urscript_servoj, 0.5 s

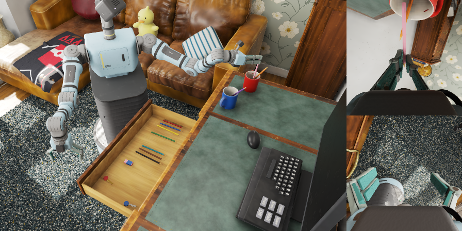R joints 69 11 45 0 -112 0, 552 -319 67, 3 -7 -100, -17 -98 7, 120. L joints 60 46 77 -34 -90 -131, 402 705 331, 5 97 -24, -98 0 -19, 6. Torso joints 76. Camera 1423 -44 1139, -67 19 -72, 28 96 0
servoj([1.2125, 0.1883, 0.7862, -0.0022, -1.9616, -0.0030]) # right
rq_move(0) # right
servoj([1.0463, 0.8056, 1.3425, -0.5888, -1.5699, -2.2779]) # left
rq_move(241) # left
set_torso([0.076])

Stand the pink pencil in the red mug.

servoj([0.8182, 0.8101, 1.3909, -0.5468, -1.5703, -2.0837]) # left
rq_move(255) # left
